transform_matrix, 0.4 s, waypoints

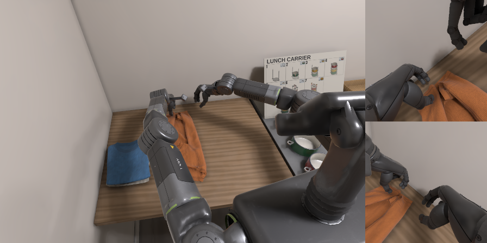R 722 -20 92, 11 26 -96, 98 12 14, 25, tips 15 27 124, 24 67 125, 7 67 125, -10 40 66, -22 39 60. L 770 115 40, 8 -10 -99, -94 33 -11, 35, tips 15 -22 124, 24 -72 126, 6 -72 125, -10 -40 66, -21 -39 59. Base. Camera -56 278 764, 70 -18 -69, -29 -96 -4
right matrix: -0.151 0.983 0.106 0.722 0.959 0.120 0.259 -0.020 0.242 0.141 -0.960 0.092; gripper: 0.025; thumb: 0.015 0.027 0.124; index: 0.024 0.067 0.125; middle: 0.007 0.067 0.125; ring: -0.010 0.040 0.066; little: -0.022 0.039 0.060
left matrix: -0.334 -0.939 0.079 0.770 -0.940 0.326 -0.102 0.115 0.070 -0.109 -0.992 0.040; gripper: 0.035; thumb: 0.015 -0.022 0.124; index: 0.024 -0.072 0.126; middle: 0.006 -0.072 0.125; ring: -0.010 -0.040 0.066; little: -0.021 -0.039 0.059
base: 0.000 0.000 0.000

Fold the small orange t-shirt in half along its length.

right matrix: -0.151 0.983 0.106 0.723 0.959 0.120 0.259 -0.021 0.242 0.141 -0.960 0.093; gripper: 0.026; middle: 0.006 0.067 0.125; little: -0.021 0.039 0.059
left matrix: -0.331 -0.941 0.070 0.767 -0.941 0.325 -0.093 0.122 0.065 -0.097 -0.993 0.065; gripper: 0.036
base: -0.001 0.000 0.000
